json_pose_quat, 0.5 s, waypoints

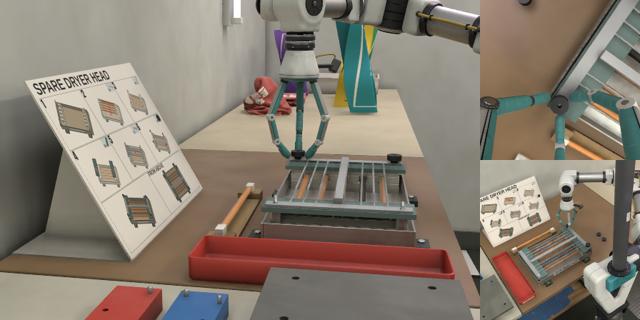R 546 -113 68, 0 0 -100, -9 100 0, 33, tips 0 -23 199, 20 11 199, -20 11 199. Camera 368 1149 325, 22 -95 -21, -97 -23 0
{"arm": {"position": [0.546, -0.113, 0.068], "rotation": [0.002, -0.047, 0.999, 0.000], "gripper": 0.033, "thumb": [0.000, -0.023, 0.199], "index": [0.020, 0.011, 0.199], "middle": [-0.020, 0.011, 0.199]}}

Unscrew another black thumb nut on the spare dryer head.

{"arm": {"rotation": [0.001, -0.079, 0.997, 0.001], "gripper": 0.025, "thumb": [0.000, -0.019, 0.199], "index": [0.016, 0.010, 0.199], "middle": [-0.016, 0.009, 0.199]}}
